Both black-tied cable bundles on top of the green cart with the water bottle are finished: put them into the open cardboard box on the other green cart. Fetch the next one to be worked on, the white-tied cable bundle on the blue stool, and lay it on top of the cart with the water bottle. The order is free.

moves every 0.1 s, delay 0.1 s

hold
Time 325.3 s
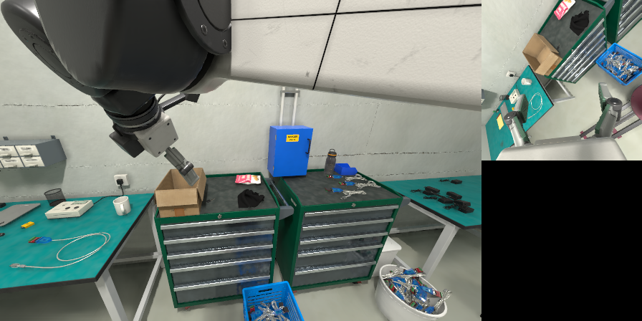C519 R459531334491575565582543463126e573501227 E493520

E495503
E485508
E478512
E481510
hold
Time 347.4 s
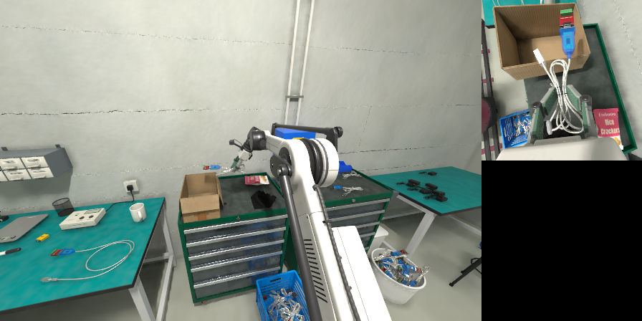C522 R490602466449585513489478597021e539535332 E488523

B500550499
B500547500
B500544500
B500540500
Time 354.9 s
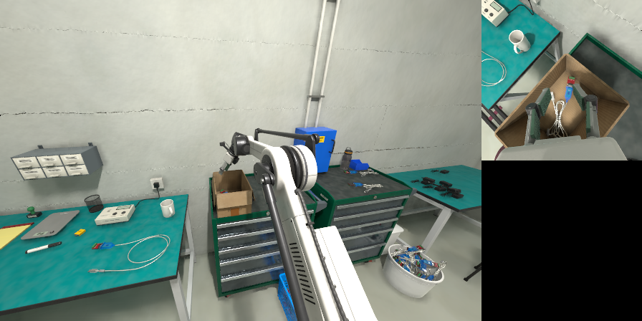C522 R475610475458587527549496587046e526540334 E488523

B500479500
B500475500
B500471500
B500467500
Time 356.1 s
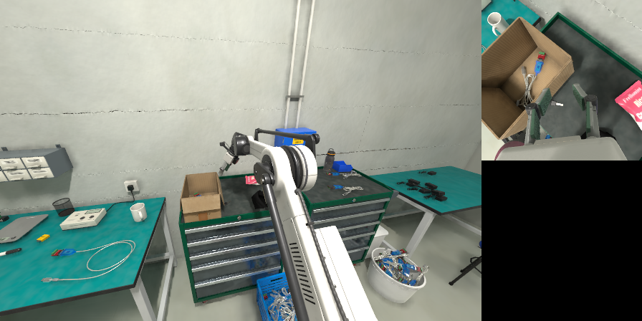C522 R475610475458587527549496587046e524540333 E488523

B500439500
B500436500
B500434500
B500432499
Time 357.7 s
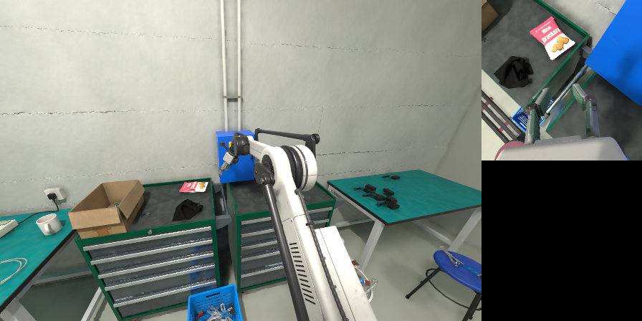C522 R475610475458587527549496587046e523540333 E488523

B500422499
B501422499
B501423500
B500424500
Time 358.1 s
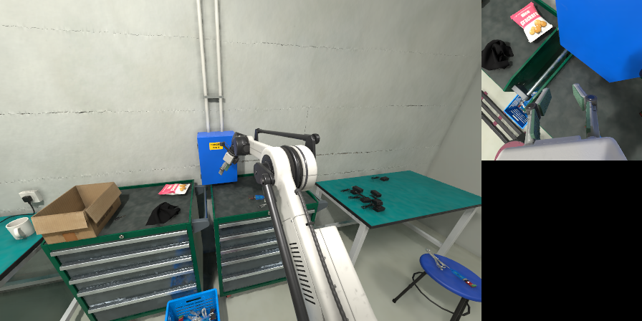C522 R475610475458587527549496587046e523540333 E488523

B500426500
B500427499
B500428499
B501430500
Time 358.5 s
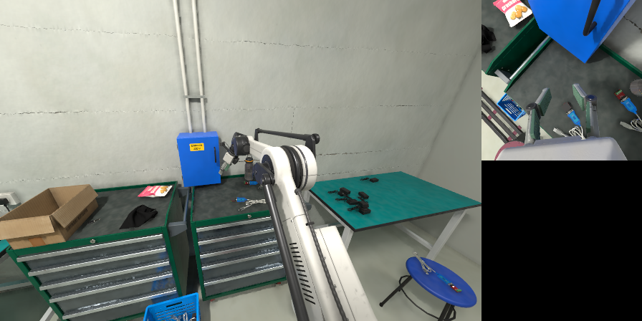C522 R475610475458587527549496587046e524540333 E488523

B501432500
B500435500
B500437500
B501439500
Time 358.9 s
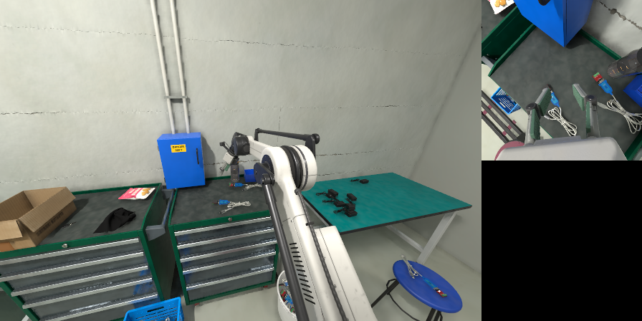C522 R474610475458587527549496587046e524540333 E488523

B501441500
B500444499
B500448499
B500451500
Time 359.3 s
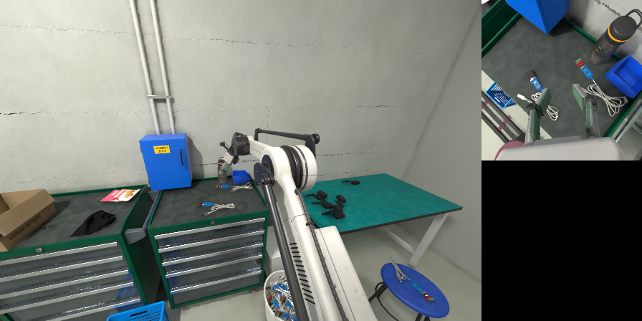C522 R474610475458587527549496587046e524540333 E488523

B500454500
B501457500
B501460500
B500464500
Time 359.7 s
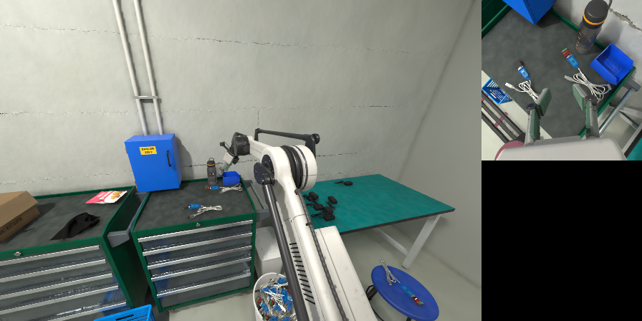C522 R475610475458587527549496587046e525540333 E488523

B500467500
B500471500
B500475500
B500479500
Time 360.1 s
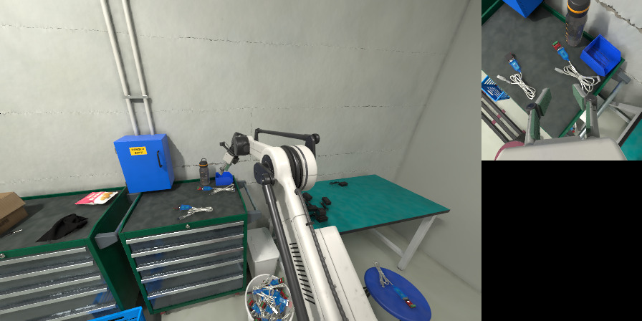C522 R474610475458587527549496587046e526540333 E488523

B500483500
B500487500
B500491500
B500494500
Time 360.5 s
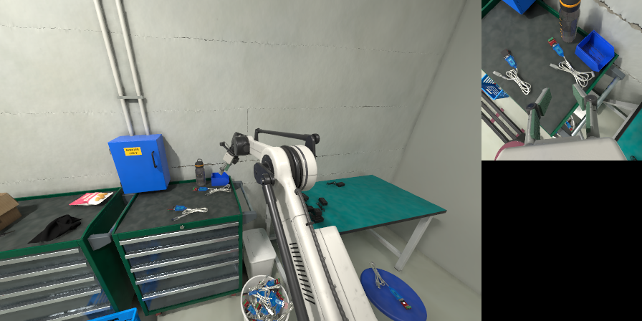C522 R474610475458587527549496587046e527540334 E488523

hold
hold
hold
hold
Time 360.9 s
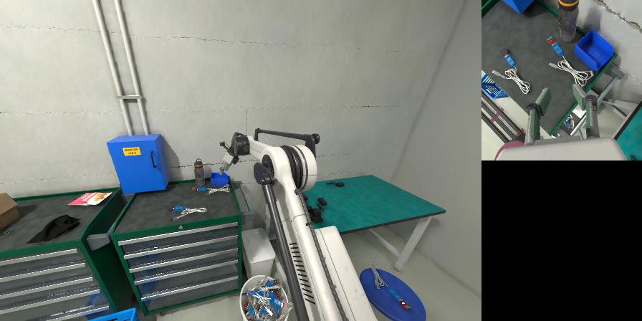C522 R475610475458587527549496587046e527540334 E488523

hold
R497506506501499501500
R493514512502497501500
R489523520502496502500
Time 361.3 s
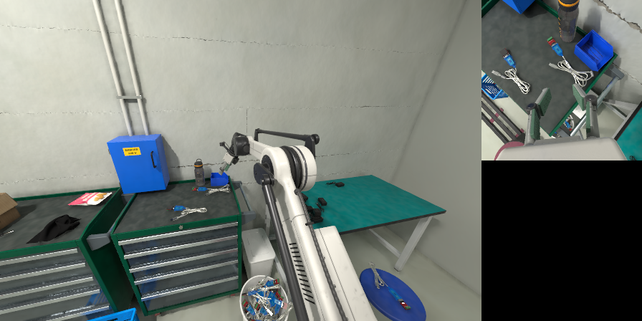C522 R474611476458586527548496587046e527540334 E488523

R486529525503494503500
R484536529504493504500
R483542531505492504500
R484547530505492505500
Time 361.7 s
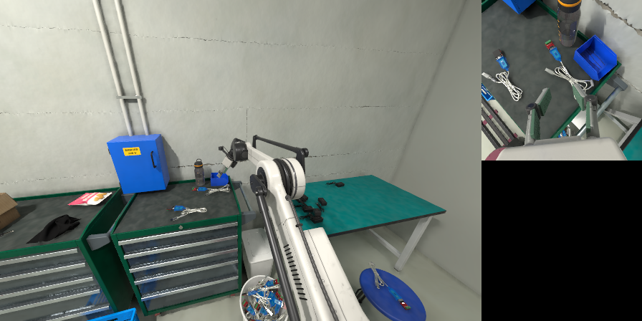C522 R470621484453584527542494590046e526551341 E488523

R485547527504493505500
R488545522504493504500
R490542518504494504500
R492538514503495503500
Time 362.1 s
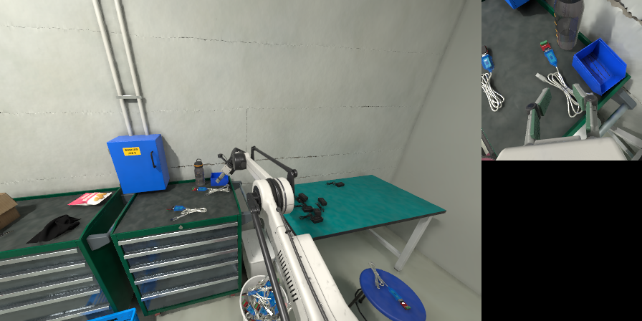C522 R465636492447581527535492593046e524571350 E488523

R494533511502497502500
R495528508501498501500
R496522505
R498514503
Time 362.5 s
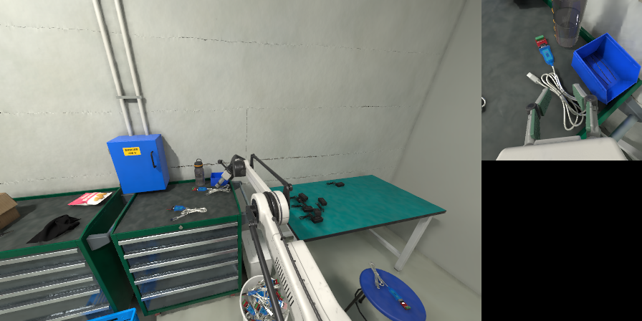C522 R463647496444579526532491594046e524586354 E488523

hold
hold
hold
R499507500
R499512499
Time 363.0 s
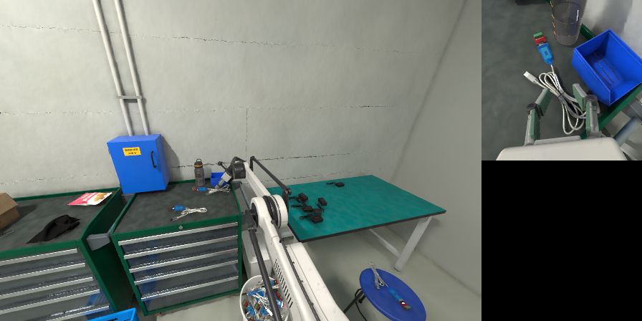C522 R463649497444579526531491594046e523590355 E488523

R499517499
R499517499
R500515499
R499512498
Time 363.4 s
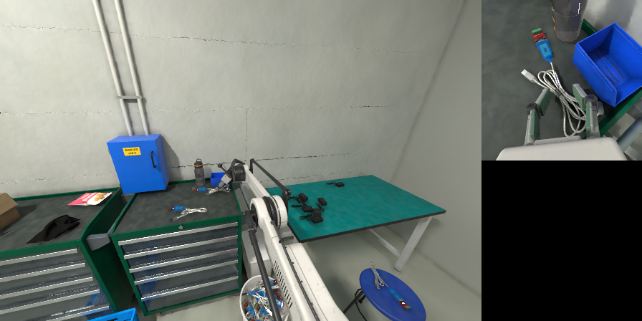C522 R462654496444578527531491594046e523591355 E488523

R498508492
R495503482
R491502468498500499500
R489501457496500497500
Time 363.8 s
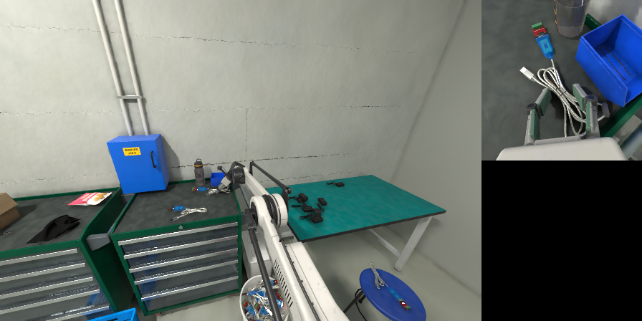C522 R462657494444578527531490594046e523587354 E488523

R488501452495500496500
R488502454495500496491
R491502464495500497500
R494502477
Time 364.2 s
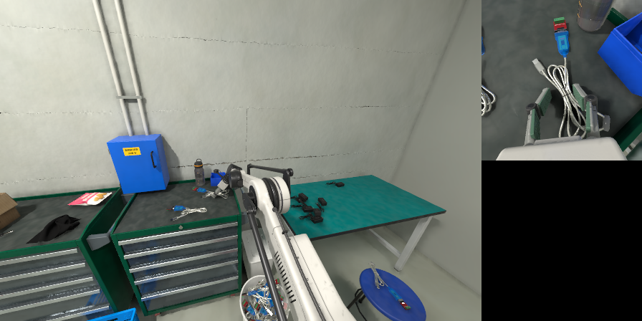C522 R458657480446581524532493595046e520568348 E488523

R497502489
R498502495499500499500
hold
R500501499500500500462
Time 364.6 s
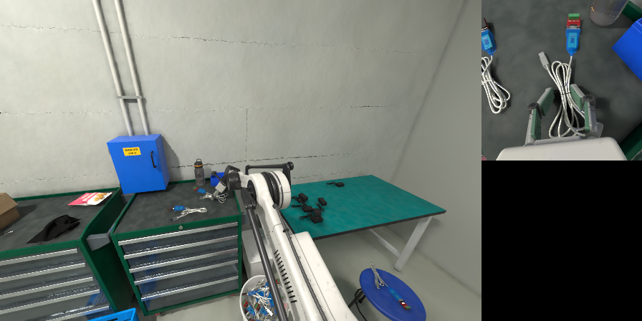C522 R456658474448582522532495595036e519563346 E488523

hold
R500501501500500500500
hold
R500500501
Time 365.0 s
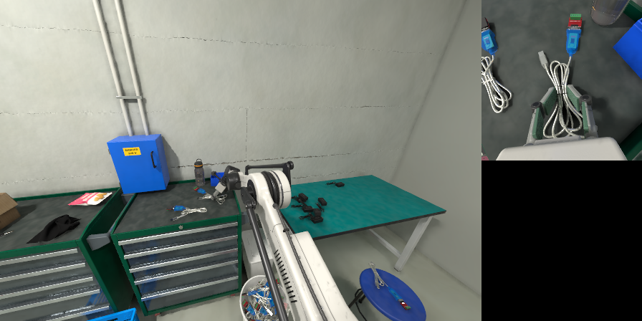C522 R456658474448582522532495595022e519563346 E488523

R501491499
R502479496
R504463491
R507451485
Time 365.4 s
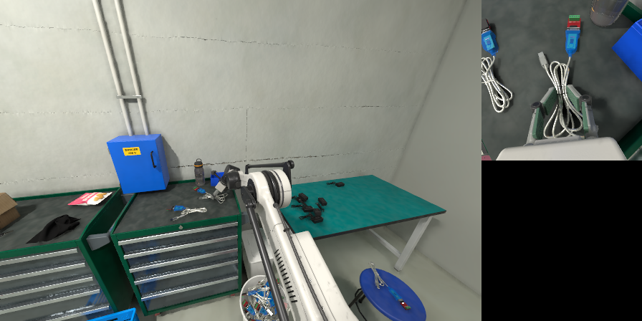C522 R457655473448583521532495595021e520561345 E488523

R510444480
R512440475
R513440472
R514441470
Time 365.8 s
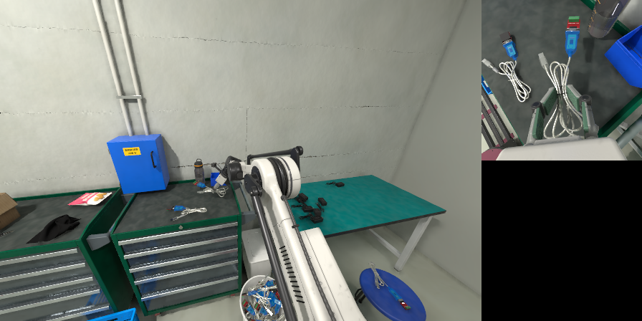C522 R459638468448583522532495595021e522547338 E488523

R515442469501500501500
R515444469
R514449472
R512456475
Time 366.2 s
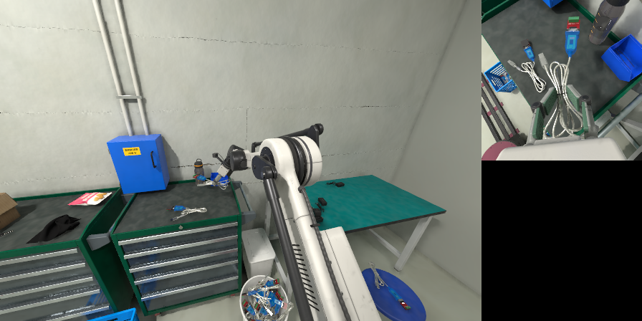C522 R464619458448582522532495595021e526531326 E488523

R510465480
R508472484
R505482490
R502491495
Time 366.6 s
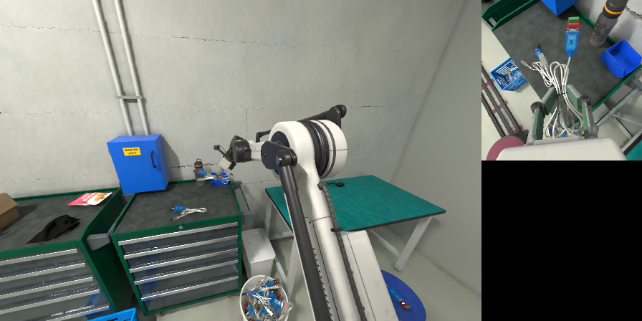C522 R467606450448582522532494595021e529522317 E488523

hold
hold
hold
B500501500
B500504500
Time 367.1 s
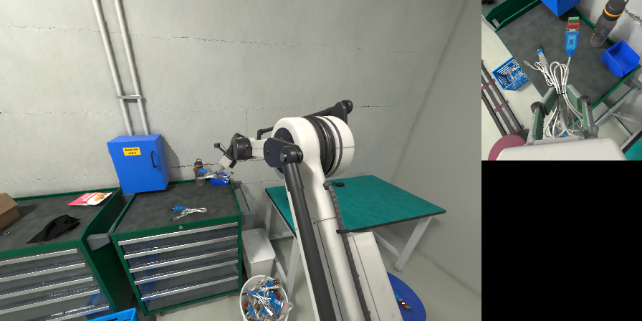C522 R468604449448582522532495595021e529521315 E488523

B500507500
B500511500
B500515500
B500520500
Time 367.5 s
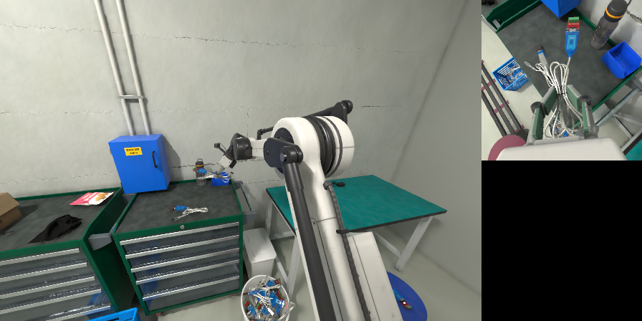C522 R468604449448582522532495595021e529521315 E488523

B500524500
B500527500
B500530500
B500534500
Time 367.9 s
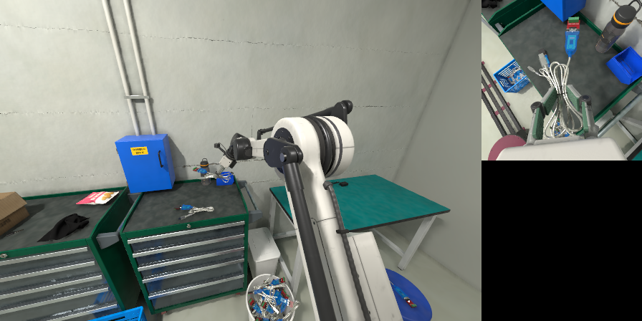C522 R468604449448582522532495595021e529521315 E488523

B500538500
B499541500
B499545500
B500548501
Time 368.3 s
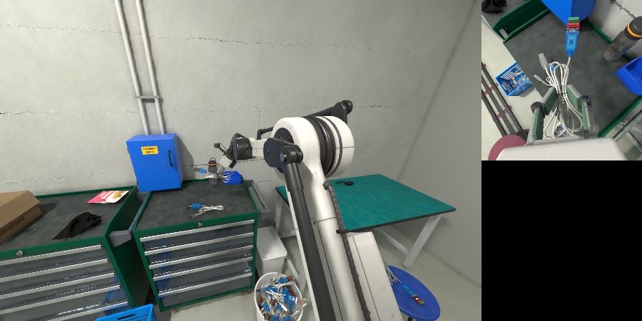C522 R468604449448582522532495595021e529521315 E488523

B500551501
B500554500
B500557500
B499559500
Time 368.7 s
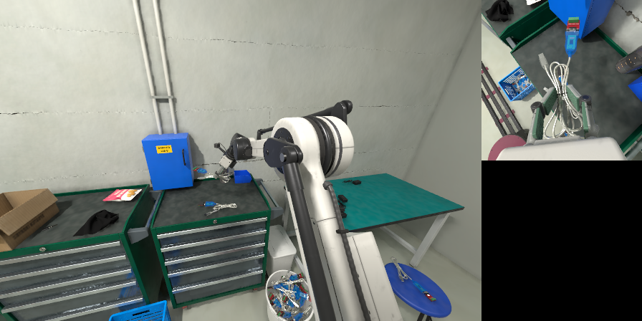C522 R468604449448582522532495595021e529521316 E488523

B499562500
B500564500
B500567500
B499569500
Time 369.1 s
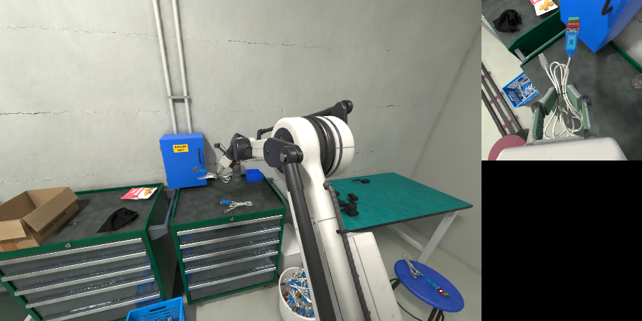C522 R468604449448582522532495595021e529521315 E488523

B499571500
B500572501
B500573501
B499575500
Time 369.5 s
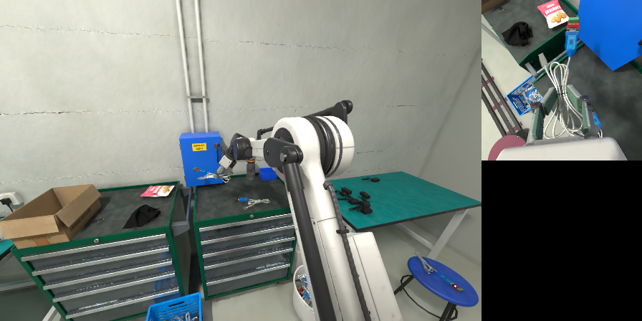C522 R468604449448582522532495595021e529521315 E488523

B499576500
B500577500
B500578500
B500579500
